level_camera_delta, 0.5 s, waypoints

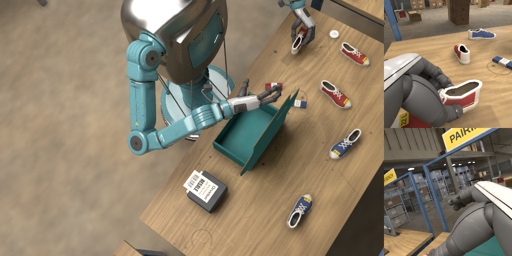R 87 1222 548, 53 35 77, 84 -34 -42, 96, tips 15 -12 123, 21 106 124, 4 106 125. L 272 1527 876, -27 79 -55, -86 6 51, 22, tips 15 -28 123, 21 -64 125, 4 -65 124. Base. Camera 2398, -11 94 31, 99 12 0

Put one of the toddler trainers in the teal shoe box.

R500500500 L404451352494514502485t503480494i499515495m500506498 B500500500
